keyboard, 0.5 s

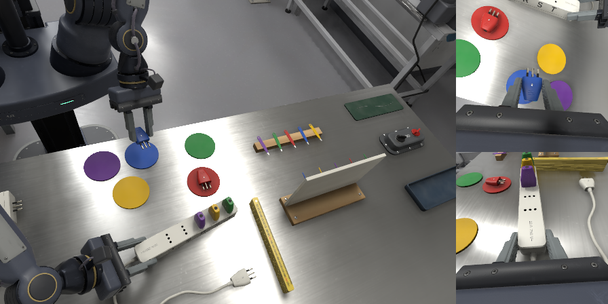R -53 714 190, 71 53 46, 54 0 -84, 44. L -98 638 457, 16 85 -50, -79 -19 -59, 35. Camera 1589, 16 82 55, 98 -19 0

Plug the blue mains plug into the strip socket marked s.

R> x10 L> d19 r10 s28 i4 q10 j12 x10
